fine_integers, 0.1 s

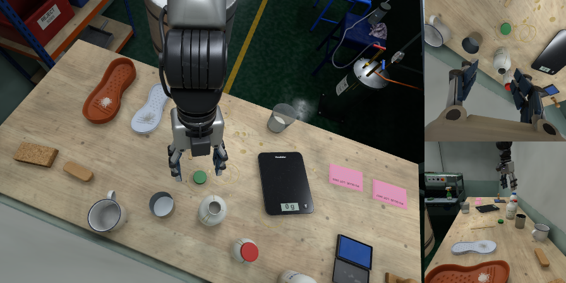R 622 -240 1181, 26 -7 -96, 25 97 0, 76. Camera 746 -308 1650, -32 24 -92, 41 91 9
62193,-23956,118094,3662,28500,-484,7648

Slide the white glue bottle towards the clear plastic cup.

66426,-22745,116194,4206,27906,-684,7154
